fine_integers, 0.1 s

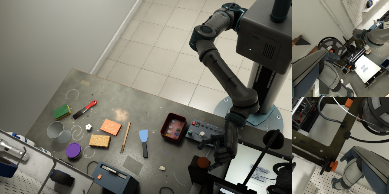R 712 126 1233, 85 -47 -26, 49 87 5, 34, tips 14 11 122, 15 85 123, 7 34 75, -8 28 67, -17 31 59. L 399 302 1366, 0 0 -100, -99 -17 0, 93, tips 15 10 122, 21 -103 119, 4 -105 123, -13 -106 119, -28 -102 98. Camera 899 263 2063, -24 -46 -85, -66 72 -21
71192,12626,123290,5046,17744,-3168,3353,1352,1067,12208,1477,8453,12279,703,3388,7465,-764,2820,6741,-1711,3087,5869,39859,30162,136619,24022,-20241,1,9310,1498,970,12203,2126,-10340,11906,396,-10492,12290,-1256,-10562,11937,-2829,-10152,9841

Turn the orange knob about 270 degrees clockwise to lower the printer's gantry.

69069,11439,124688,5058,17753,-3173,4672,1486,225,12191,1477,9253,12179,603,3588,8465,-862,3044,7399,-1811,3187,6869,39825,30122,136629,24030,-20249,-6,9310,1498,970,12203,2126,-10340,11906,396,-10492,12290,-1256,-10562,11937,-2829,-10152,9841
